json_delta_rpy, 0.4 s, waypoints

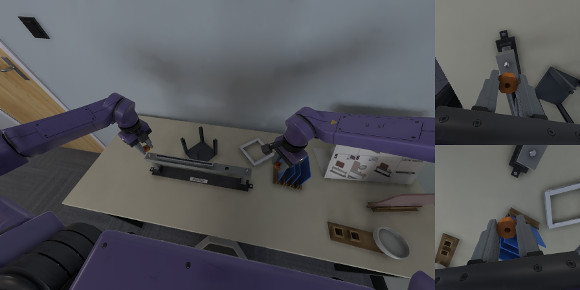R 437 -164 226, 0 -1 -100, 82 57 -1, 28. L 435 377 205, 0 0 -100, 92 -39 1, 28. Base. Camera 123 14 707, 60 11 -79, 18 -98 0

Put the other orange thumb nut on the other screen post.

{"right": {"position": {"x": -4.1, "y": 99.5, "z": -18.3}, "rotation": {"roll": 1.0, "pitch": -0.2, "yaw": 1.9}, "grip": 0.19}, "left": {"position": {"x": -0.4, "y": 5.2, "z": -8.0}, "rotation": {"roll": 0.3, "pitch": 0.0, "yaw": 0.4}, "grip": 0.19}}
